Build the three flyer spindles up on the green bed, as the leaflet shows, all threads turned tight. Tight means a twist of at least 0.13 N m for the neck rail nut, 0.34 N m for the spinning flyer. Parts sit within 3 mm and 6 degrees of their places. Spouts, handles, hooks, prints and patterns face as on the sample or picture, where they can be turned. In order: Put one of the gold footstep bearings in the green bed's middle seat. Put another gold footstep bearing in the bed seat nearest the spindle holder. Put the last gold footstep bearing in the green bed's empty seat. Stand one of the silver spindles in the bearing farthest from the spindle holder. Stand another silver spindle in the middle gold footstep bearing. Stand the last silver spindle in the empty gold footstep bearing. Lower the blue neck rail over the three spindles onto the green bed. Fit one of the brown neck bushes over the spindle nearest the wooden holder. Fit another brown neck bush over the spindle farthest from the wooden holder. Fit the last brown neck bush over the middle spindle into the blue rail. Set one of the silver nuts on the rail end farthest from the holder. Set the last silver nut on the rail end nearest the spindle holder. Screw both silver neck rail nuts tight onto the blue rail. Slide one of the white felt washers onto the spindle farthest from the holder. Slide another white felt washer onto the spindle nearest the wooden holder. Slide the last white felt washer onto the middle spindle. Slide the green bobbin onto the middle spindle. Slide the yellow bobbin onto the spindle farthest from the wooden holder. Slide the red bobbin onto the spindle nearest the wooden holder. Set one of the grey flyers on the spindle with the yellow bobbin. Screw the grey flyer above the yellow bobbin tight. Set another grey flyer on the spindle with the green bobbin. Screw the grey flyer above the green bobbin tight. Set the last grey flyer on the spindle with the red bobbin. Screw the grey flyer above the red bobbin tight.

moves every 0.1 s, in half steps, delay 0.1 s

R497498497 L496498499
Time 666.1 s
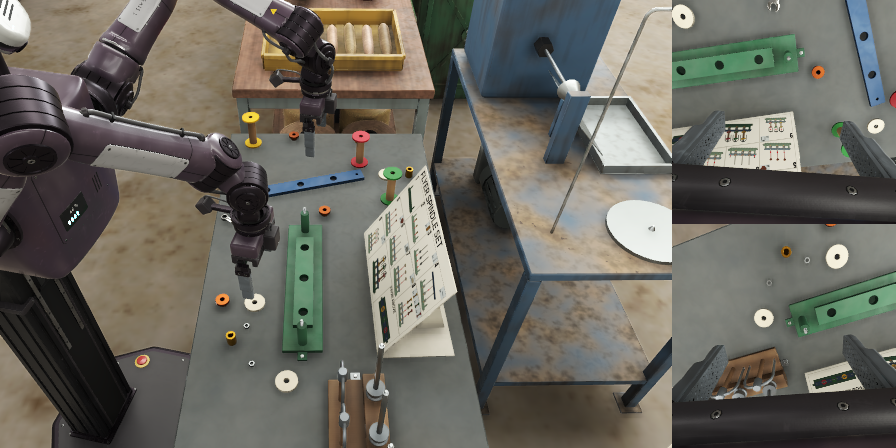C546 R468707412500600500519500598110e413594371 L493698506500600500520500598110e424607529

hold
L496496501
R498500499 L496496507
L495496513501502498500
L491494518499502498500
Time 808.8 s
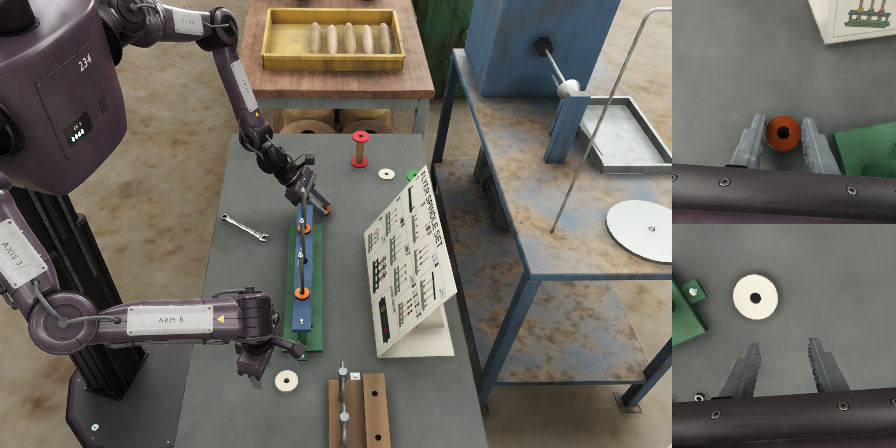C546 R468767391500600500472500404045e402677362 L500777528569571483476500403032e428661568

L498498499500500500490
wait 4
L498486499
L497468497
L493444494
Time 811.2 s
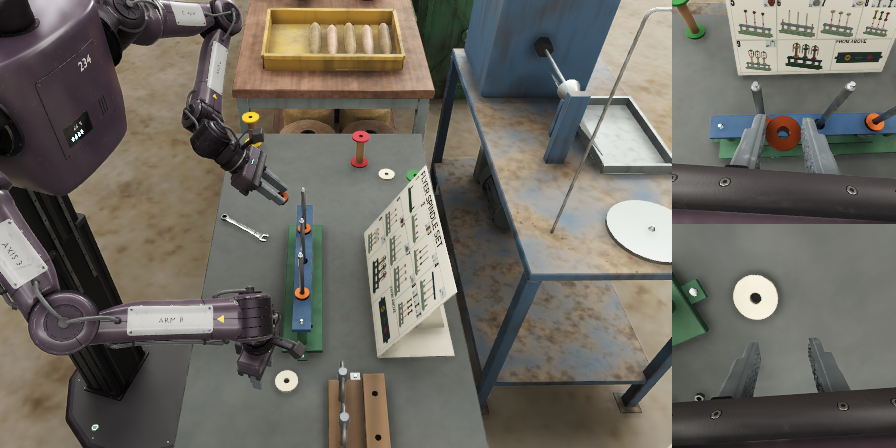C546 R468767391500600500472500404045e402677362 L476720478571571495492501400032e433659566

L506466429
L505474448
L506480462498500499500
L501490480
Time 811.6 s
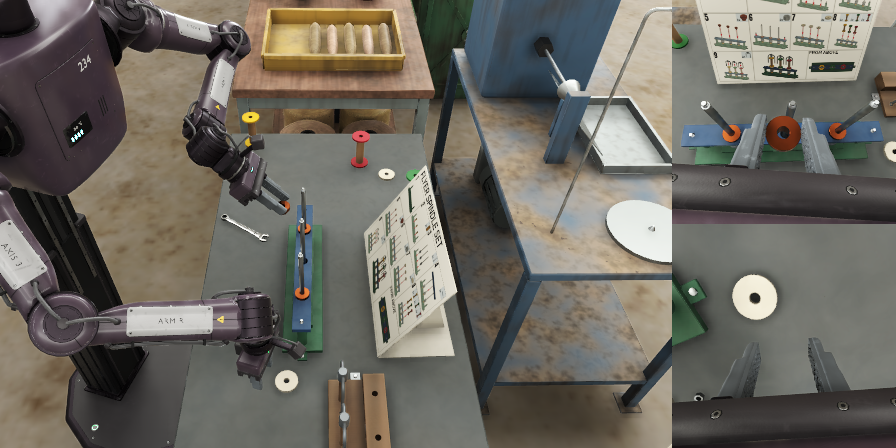C546 R468767390500600500472500404045e402677362 L477715466571571495492501400032e437666558

hold
hold
hold
hold
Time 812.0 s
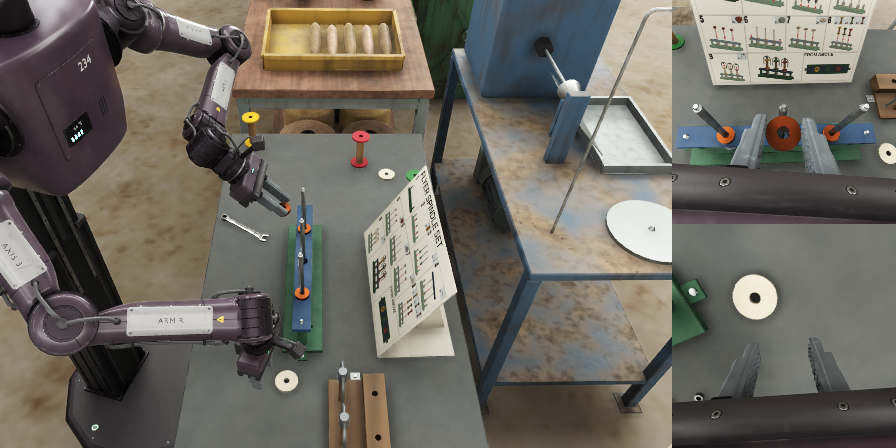C546 R468767391500600500472500404045e402677362 L478714465571571495492500400032e437668556

hold
hold
L496500501
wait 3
L509500496
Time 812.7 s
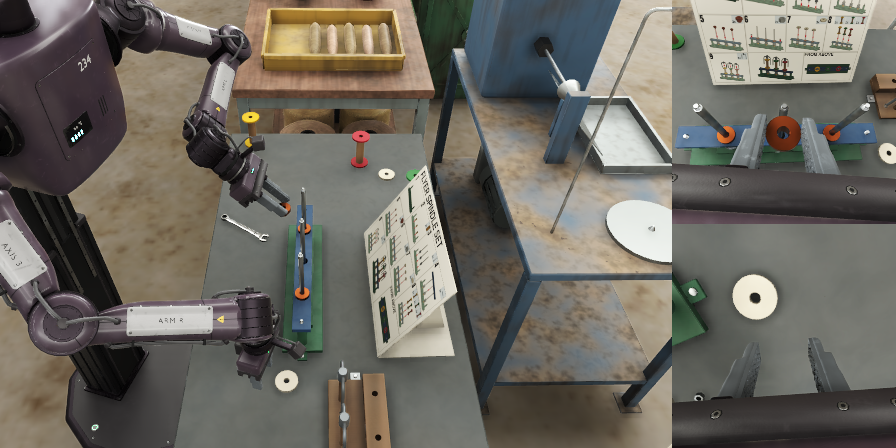C546 R468767391500600500472500404045e402677362 L478714465571571495492500400032e437668556

L524500496
L538500496
L545502495
L531510500
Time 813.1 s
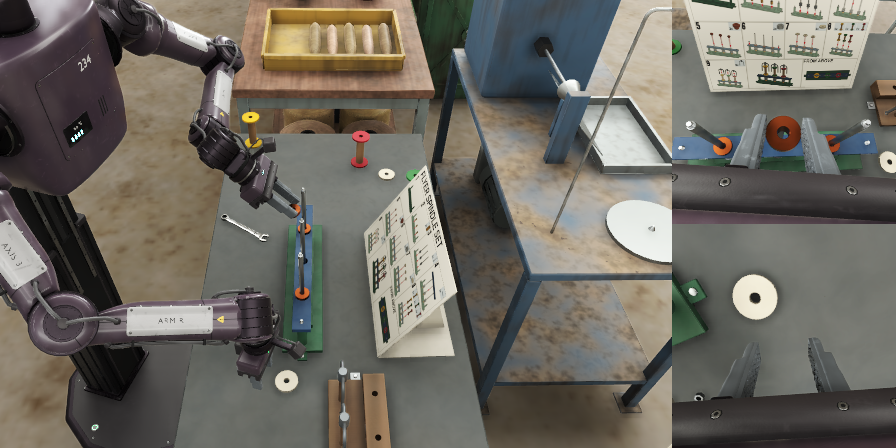C546 R468767391500600500472500404045e402677362 L486715464570571495492500400032e430677554

L512516501
L500518500
L498520499
L496530499
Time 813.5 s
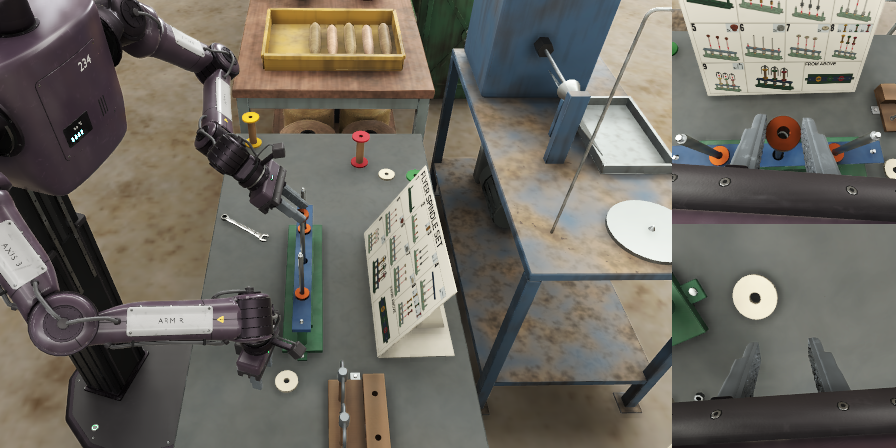C546 R468767391500600500472500404045e402677362 L488719464571571495492500400032e429678553

L496544499
L496562499
L496576499
L496580499e492522481
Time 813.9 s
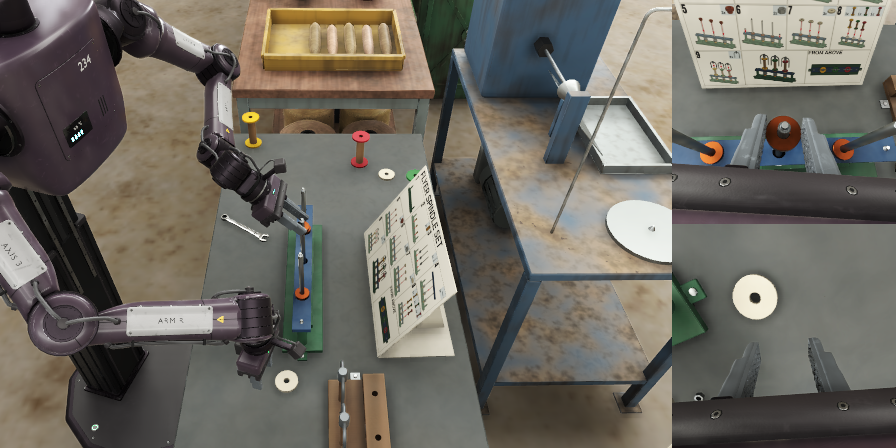C546 R468767391500600500472500404045e402677362 L488733464571571495493500400032e430679552

L494580498
L494578500
L496568501
L496548501
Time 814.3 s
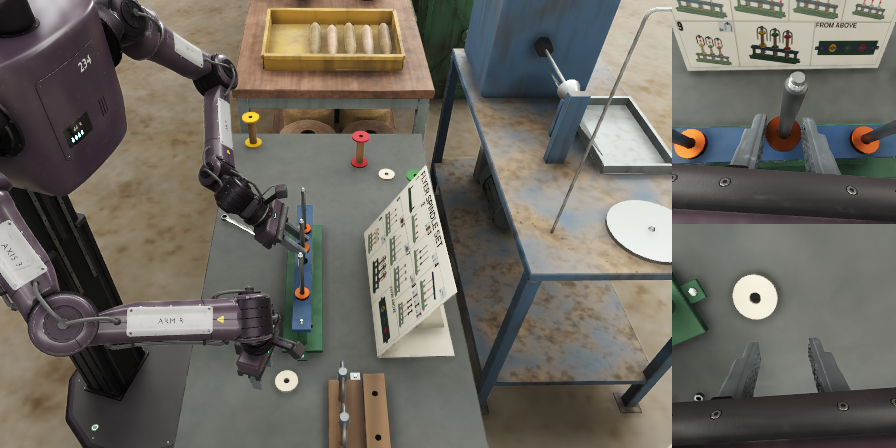C546 R468767391500600500472500404045e402677362 L488750464571571495493500400032e428683548

L494530498
L496522501
L496520501
L494524500
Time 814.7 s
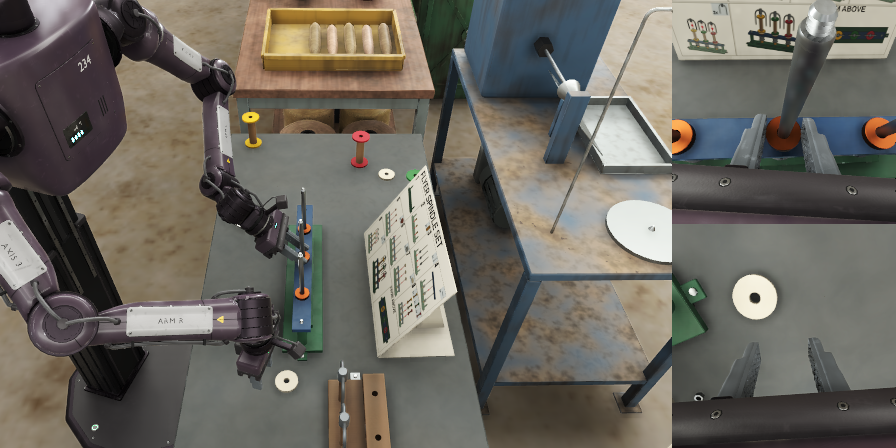C546 R468767391500600500472500404045e402677362 L488756464571570495492500400032e427685546

L492524500
L492524500
L489526501
hold
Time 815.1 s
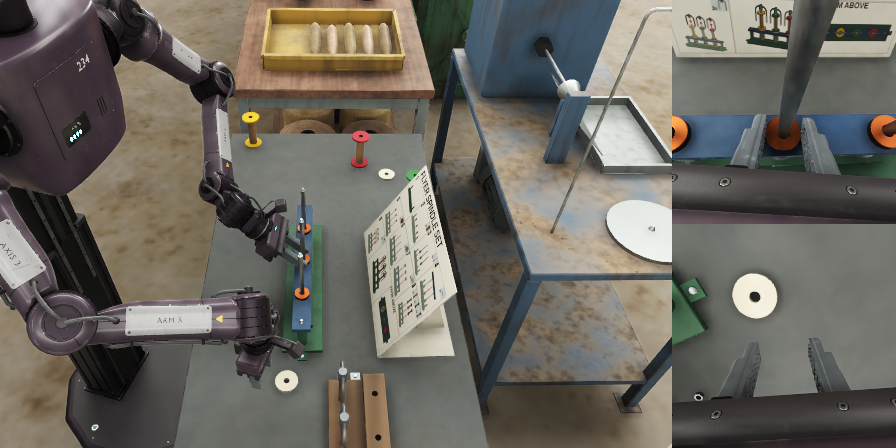C546 R468767391500600500472500404045e402677362 L488757464572569495493500400032e428685545

hold
L492514500501500504500
L494502500500500500500
L494500498
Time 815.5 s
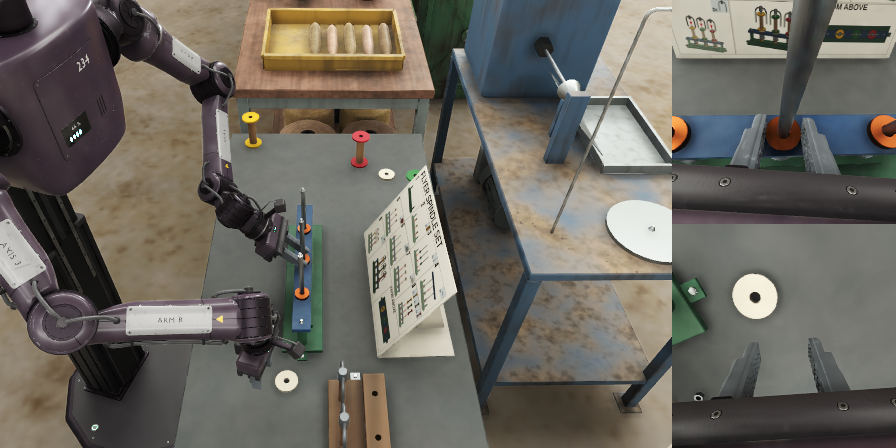C546 R468767391500600500472500404045e402677362 L488757464573568494493500400032e428685545

L494500498500500500513
hold
hold
hold
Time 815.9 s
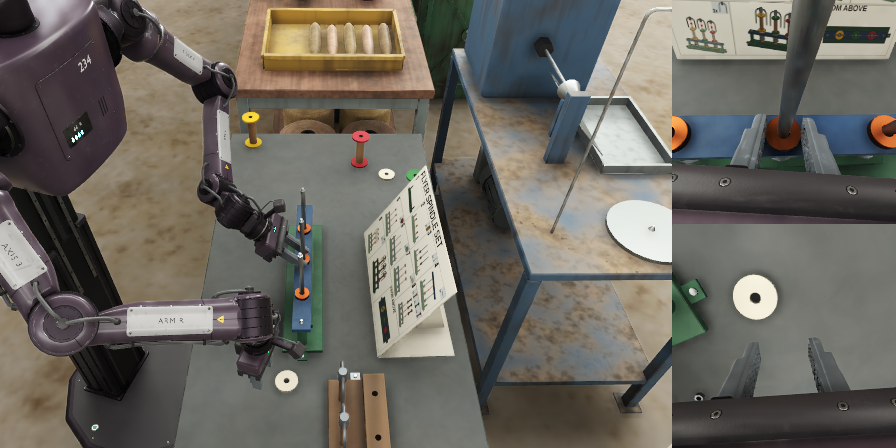C546 R468767391500600500472500404045e402677362 L488757464573568495493500400033e428685545

hold
hold
L498496501
L489490501
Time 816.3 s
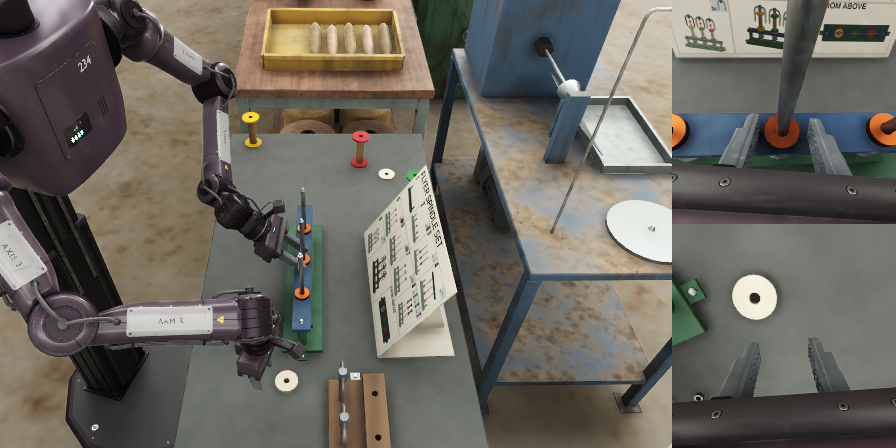C546 R468767390500600500472500404045e402677362 L487757464573568494493500400045e428685545

L479482501500500500481
L467472502501500502500
L459466500501498504500
L461480490500496508500
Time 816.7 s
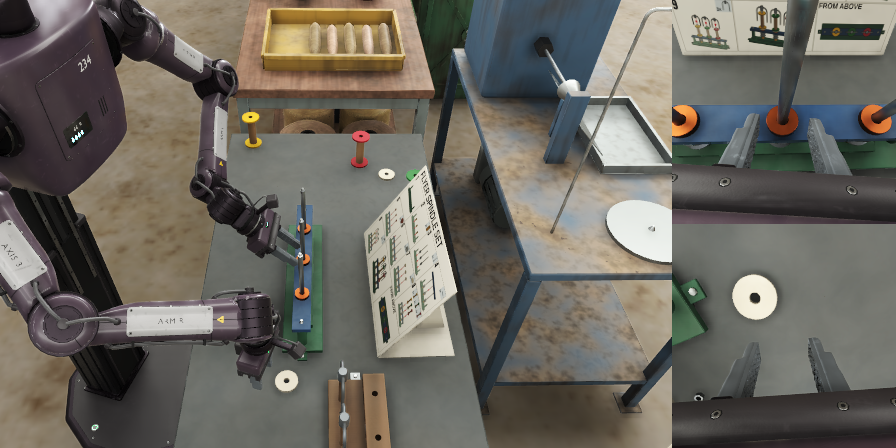C546 R468767391500600500472500404045e402677362 L481752464572570495493500400041e429684546

L466500479501492513500
L467518469501490521500
L467530460501488527500
L464534457500486531500
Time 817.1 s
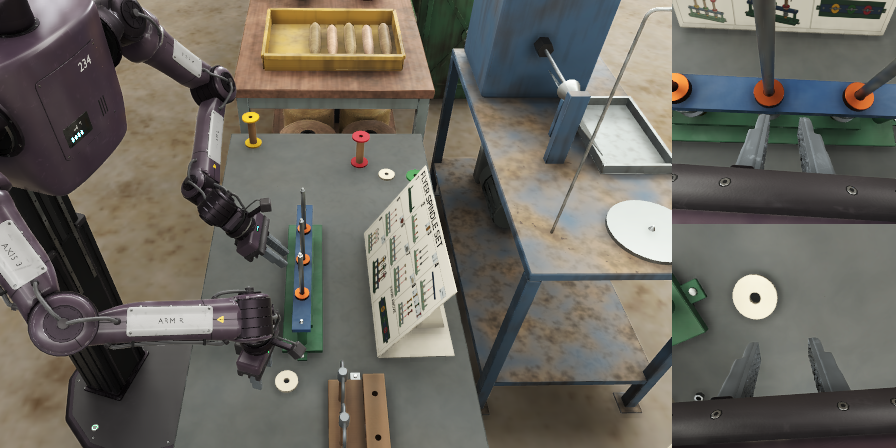C546 R468767391500600500472500404045e402677362 L475754459563578499499500400026e428687543

L462532457498486532500
L462534457498486532500
L462534457498486532500
L462532455496486532500
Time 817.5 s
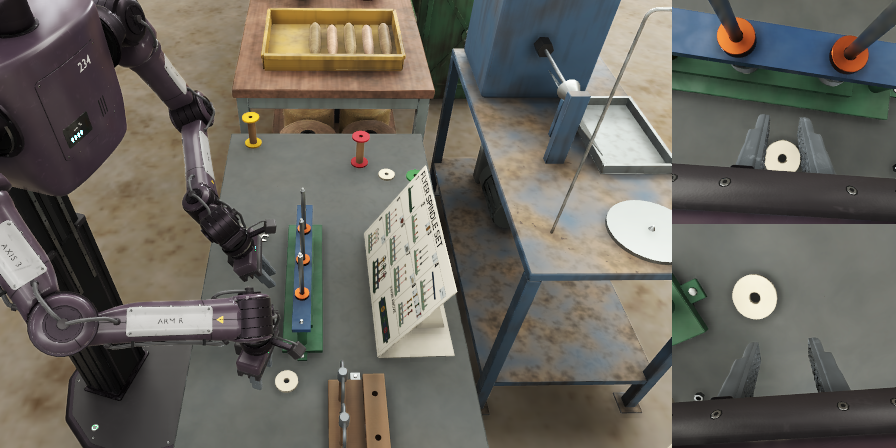C546 R468767390500600500472500404045e402677362 L466763448539592505511500401026e411700527

L463532453494486530500
L463532453494486530500
L463530453494486531500
L464526455492486529500
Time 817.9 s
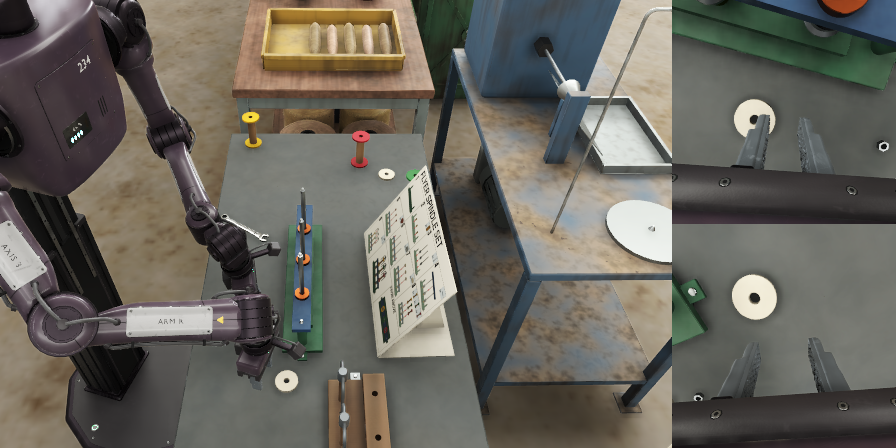C546 R468767390500600500472500404045e402677362 L458770437515599504522501402026e401704510

L466524462493488525500
L476516473495492517500
L486510484495496511500
L493504494
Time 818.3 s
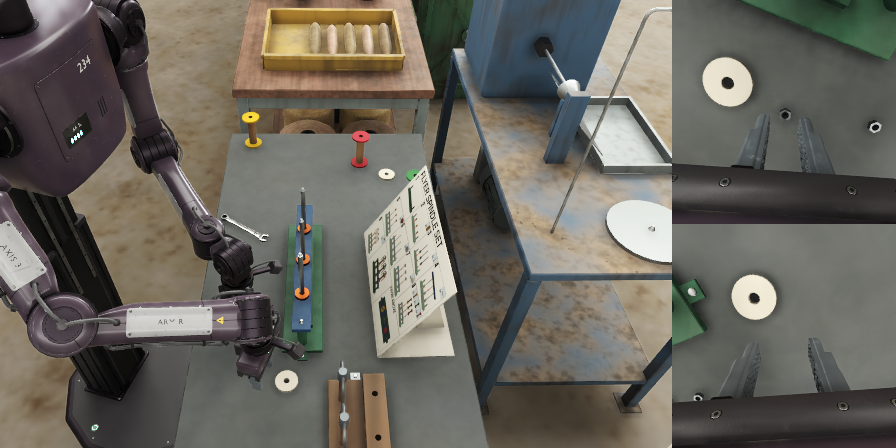C546 R468767390500600500472500404045e402677362 L453774430500600501528501404026e397704500

hold
hold
L499498502500498500500
hold
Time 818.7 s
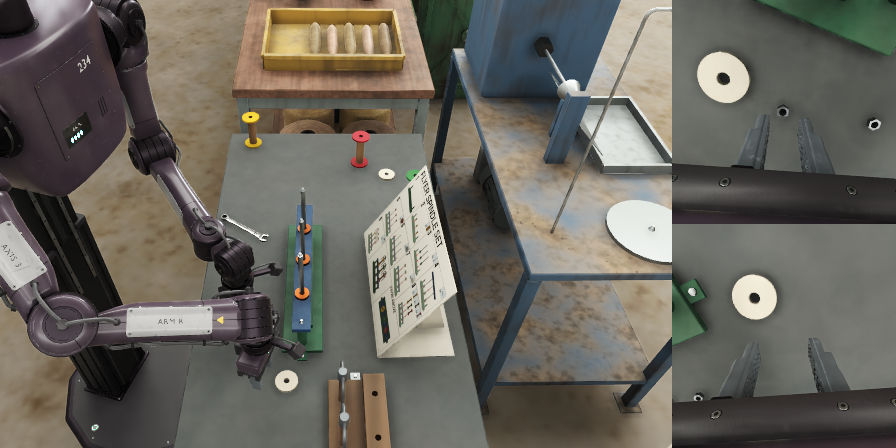C546 R468767390500600500472500404045e402677362 L453774430500600500529500404026e397703499

L499500502
L499506504
L499514504
L499524504e498496485
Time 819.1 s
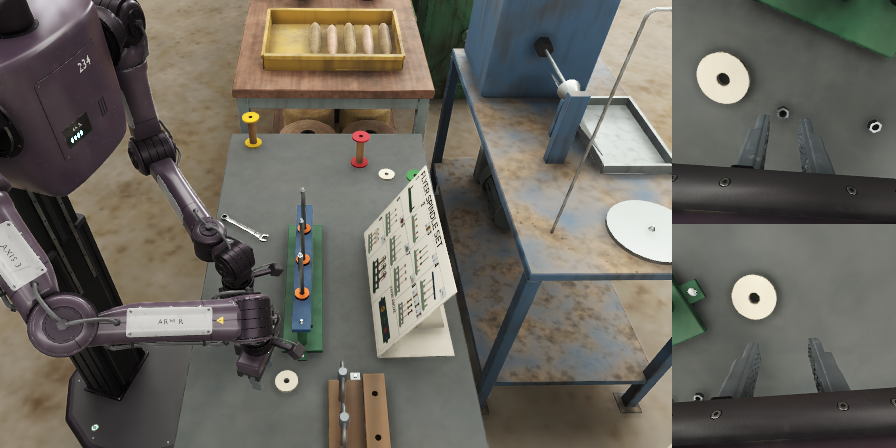C546 R468767390500600500472500404045e402677362 L453775430500600500529501404026e397703499

L501528502
L499524502
L499516502
hold
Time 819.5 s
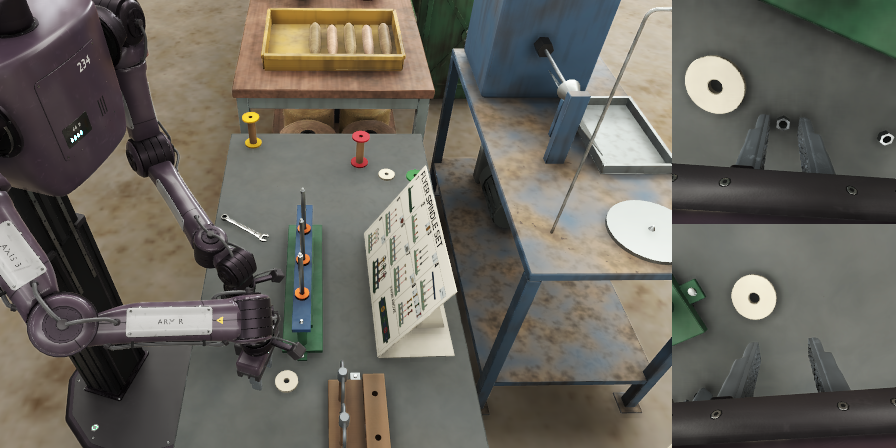C546 R468767390500600500472500404045e402677362 L453782431500600500529501404026e396703497

hold
L499498502498500499474
hold
hold
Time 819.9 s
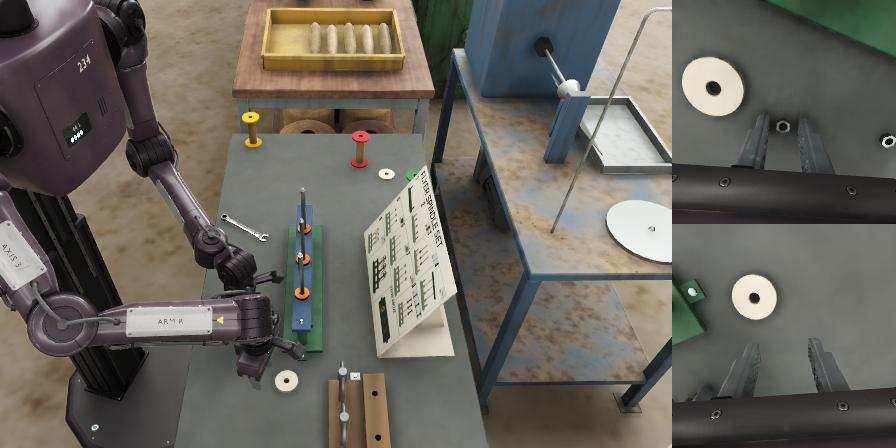C546 R468767390500600500472500404045e402677362 L453782431500600500529500404026e396703497

hold
hold
hold
hold
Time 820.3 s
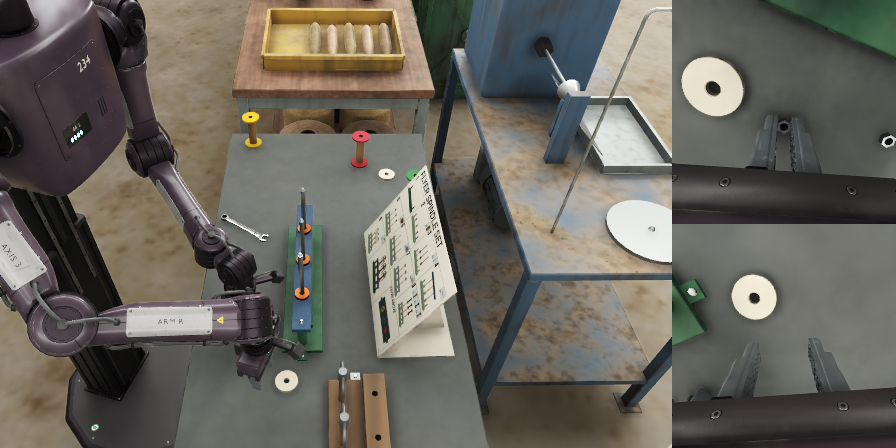C546 R468767390500600500472500404045e402677362 L453782431500600500529500404011e396703497

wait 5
L501498504
hold
hold
hold
R497500505500496500481 L497486503
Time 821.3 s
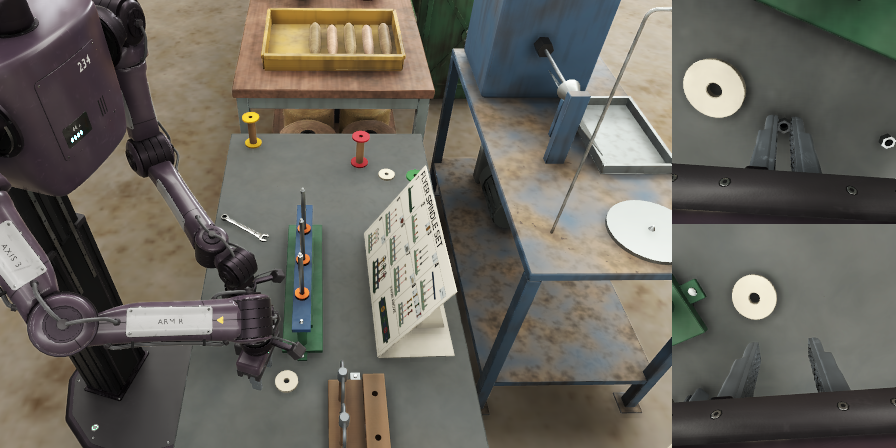C546 R468767390500600500472500404045e402677362 L453782431500600500529500404011e396703497

R493502511500490500500 L497472505500498500500
R489506520500482500500 L492458514500496500500
R483510527500474500500 L487450528500492500500
R482512530500470500500 L475452549500484500500
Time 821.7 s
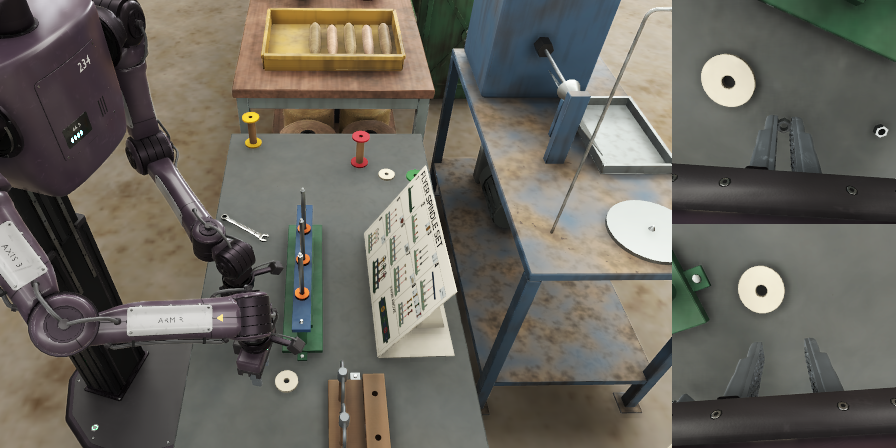C546 R466769394500600500485500401026e402677363 L452773434500600500532500405011e394704502

R481512532500466500500 L465458570502476501500
R479512534500464500500 L458458580502472501500
R479512534501466498500 L457454584500472500500
R482512530501468498500 L456454583500470500500
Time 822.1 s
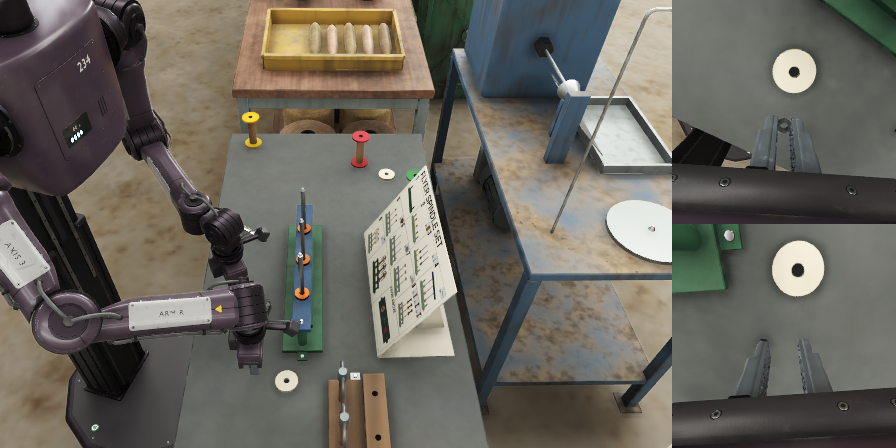C546 R462772401500600501511501401026e402678364 L444763450500600500550499413011e386704518

R483512527498472499500 L455454585502470501500
R489508520500480500500 L457456586502470501500e472480577
R493504513500486500500 L457456584500470500500e472474575
L459458578502472501500e470470569
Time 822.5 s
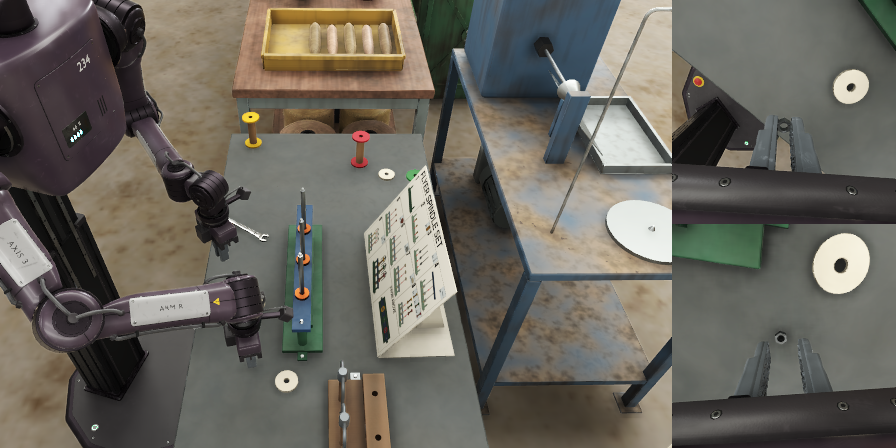C546 R459774405500600500528500404026e402679365 L435753468500600499568499427011e378699536

R497498503 L463462571502476501500e470468560
L472472553502482501500e479474542
L481484532500488500500e488484524
L492492514e496494509
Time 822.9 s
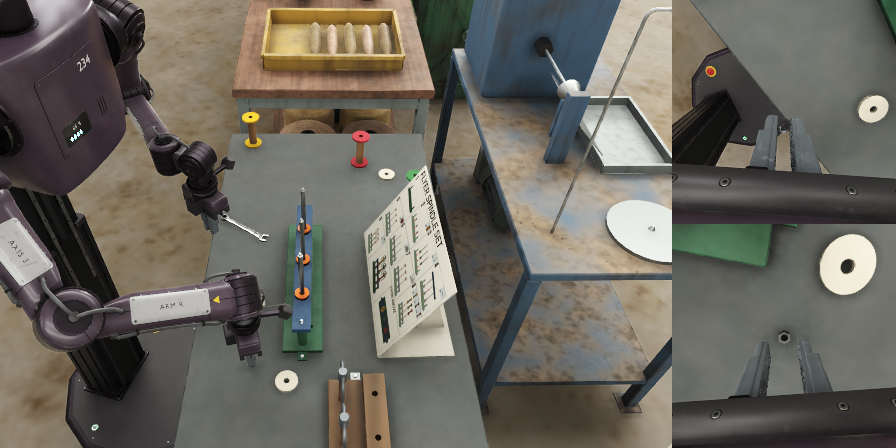C546 R459774406500600500528500404026e402679365 L429747480500600500578500437011e372693546

hold
L500500500502500501500
hold
hold
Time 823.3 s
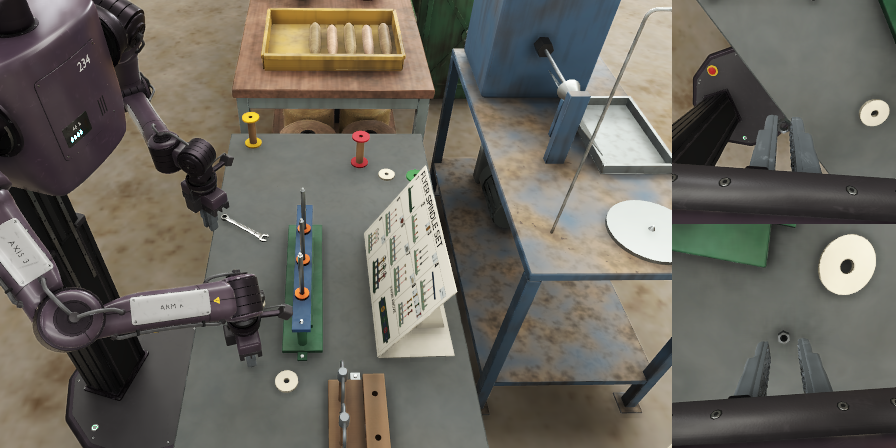C546 R459774406500600500528500404026e402679365 L429747480500600500578500438011e373693547

hold
hold
L496500499
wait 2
R498498501
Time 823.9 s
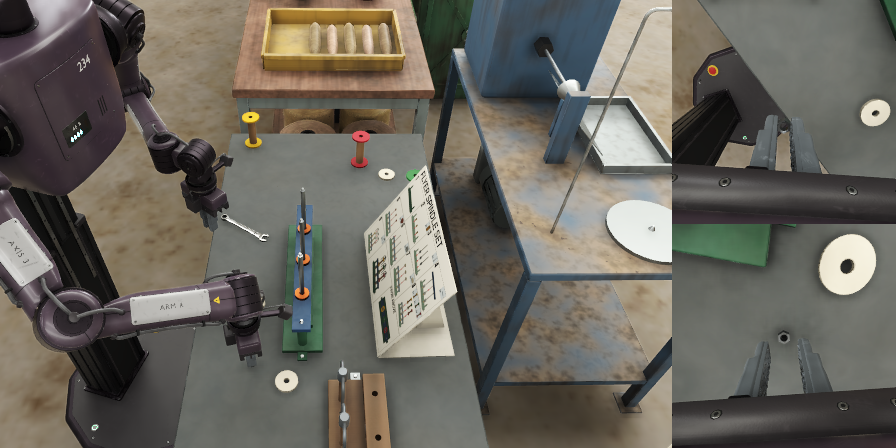C546 R459774406500600500528500404026e402679365 L429747480500600500578500438011e373693547

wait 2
R498506499
R498516499
R498526499
R500530500
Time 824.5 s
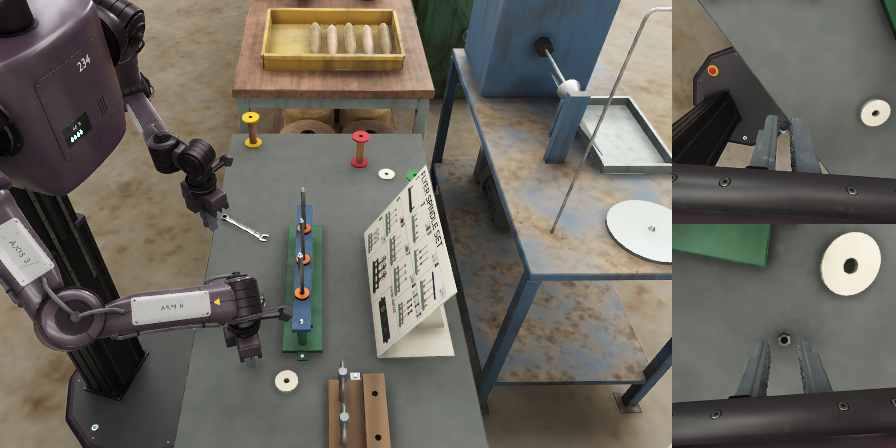C546 R459778406500600500528500404026e402680366 L429747480500600500578500438011e373693547

R498524499
R498516499
hold
hold
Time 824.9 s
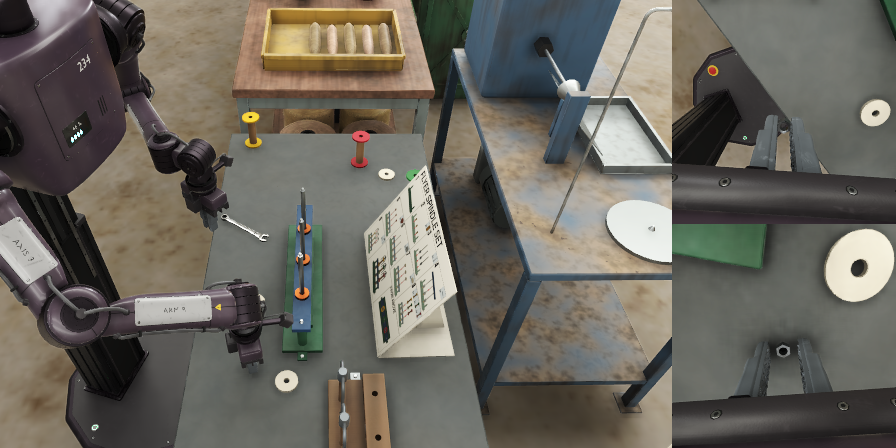C546 R459782405500600500528500404026e402681367 L429747480500600500578500438011e373693547

hold
R498498499500498500474
hold
hold
hold
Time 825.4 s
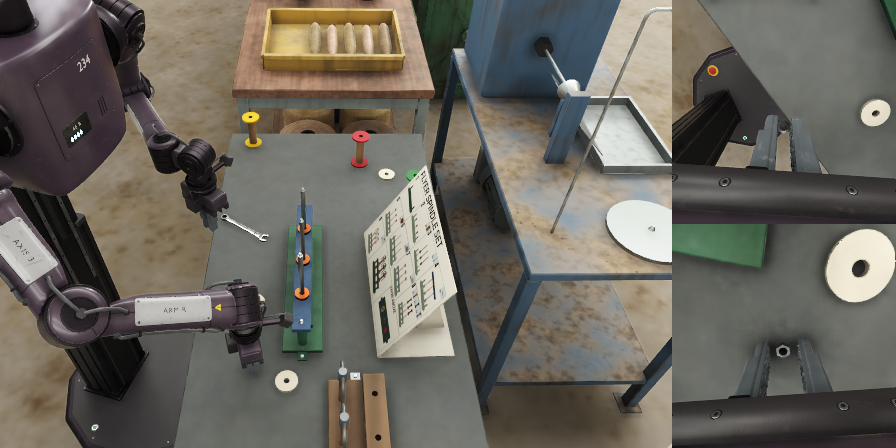C546 R459782405500600500529500404026e402681367 L429747480500600500578500438011e373693547

hold
R498500501
hold
hold
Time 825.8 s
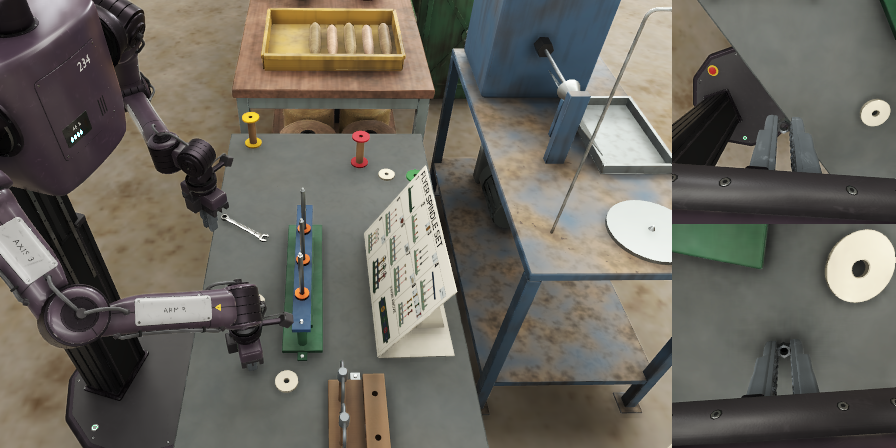C546 R459782405500600500529500404011e402681368 L429747480500600500578500438011e373693547

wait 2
R498484499
R497468497
R495448480
R486434457
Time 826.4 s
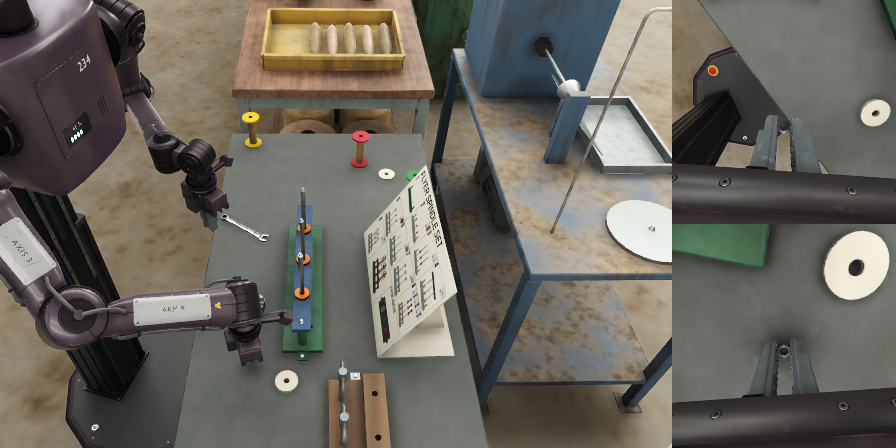C546 R459777405500600500529500404011e401679364 L429747480500600500578500438011e373693547

R482430433
R476434419e462472440
R475434415e462460438
R475434415e473438435
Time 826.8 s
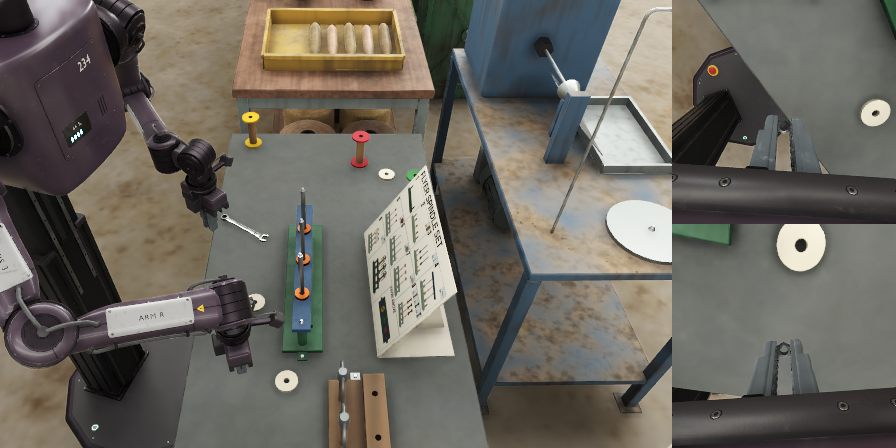C546 R455762390500600500529500404011e393671350 L429747480500600500578500438011e373693547

R478436420e479424437
R477444428e476432448
R483458448e482450466
R490474468e490466481
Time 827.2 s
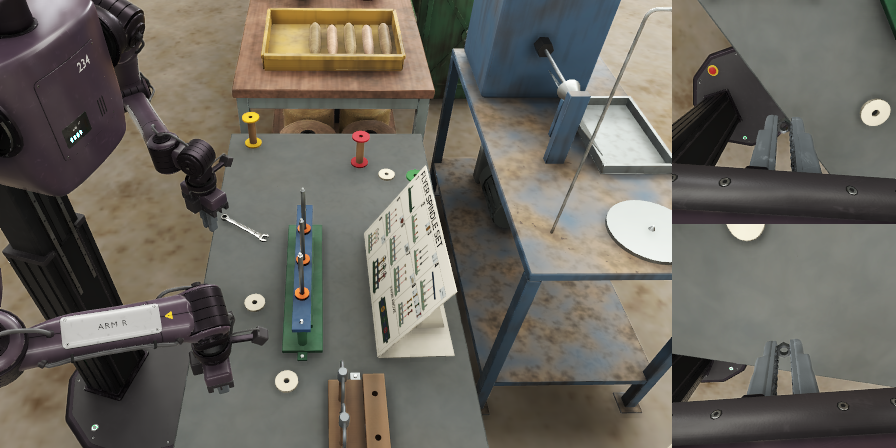C546 R450749373500600500529500404011e388657339 L429747480500600500578500438011e373693547

R495486486e498482491
hold
hold
hold
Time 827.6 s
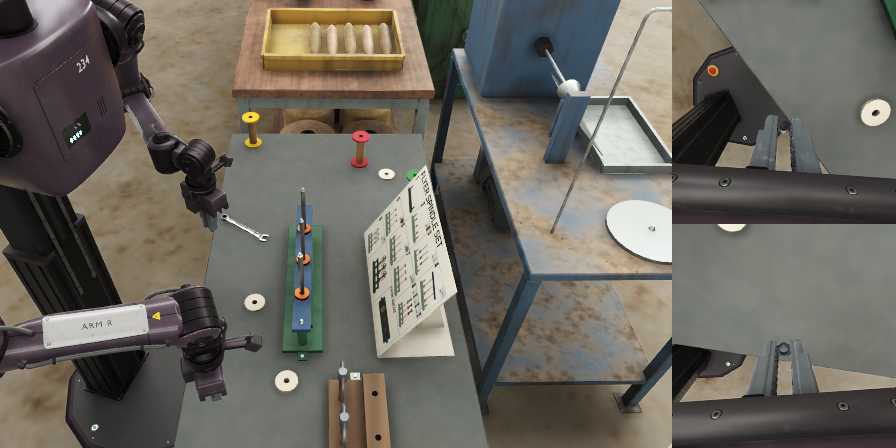C546 R449747370500600500529500404011e388655337 L429747480500600500579500438011e373693547

hold
hold
B504506500
B511515500
B518526500
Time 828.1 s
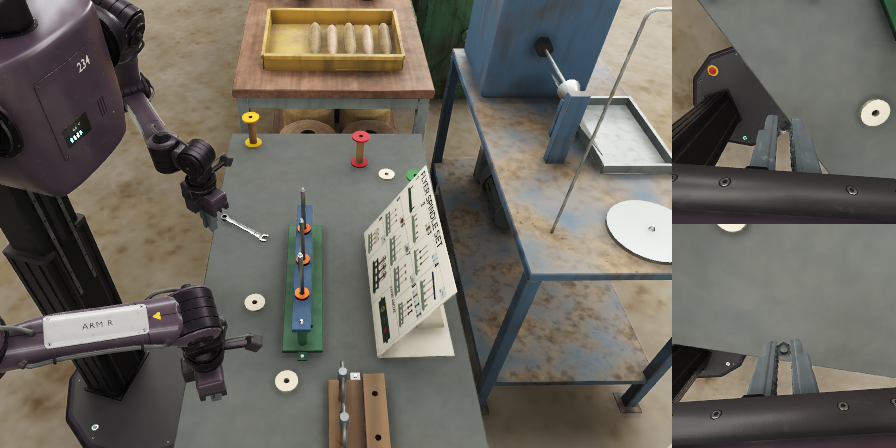C546 R450747371500600500529500404011e390655340 L429747481500600501578500438011e376693549

B524536501
R504498507 B530544501
B534548501
B535551501
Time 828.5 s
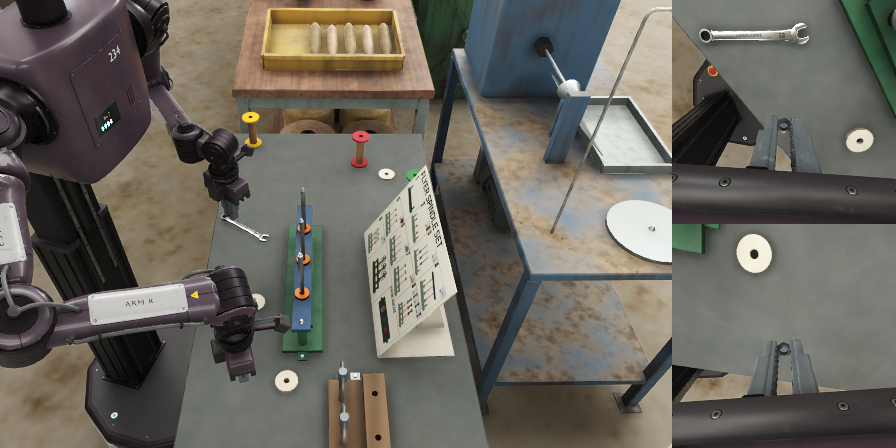C546 R464747382500600500529500404011e403655350 L443747492500600500579500438011e387693559

B535551501
B533549500
B530544500
B526538501
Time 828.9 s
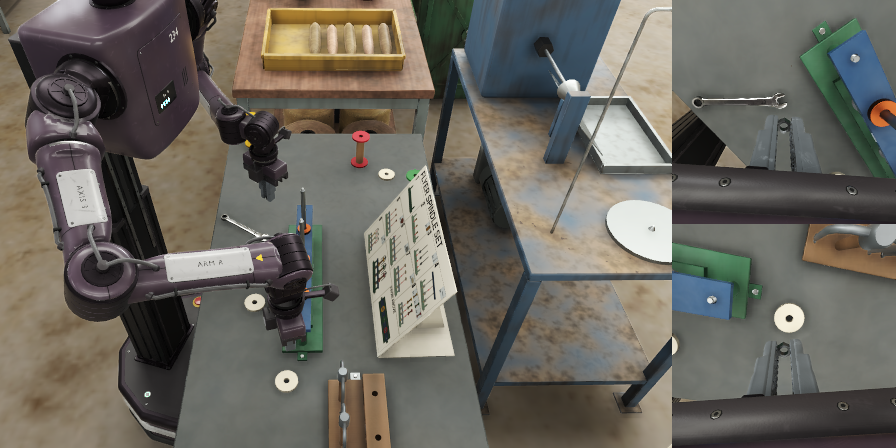C546 R487747402500600500530500404011e427655371 L466747512500600500579500438011e412693580

B520529501
B513519500
B506508500
hold
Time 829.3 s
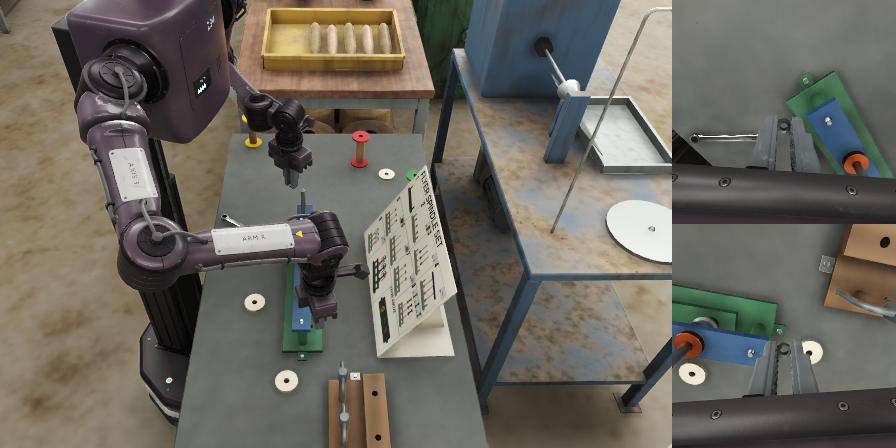C546 R498747411499600499530500404011e436655378 L477747521500600500579500439011e421693588

hold
hold
hold
hold
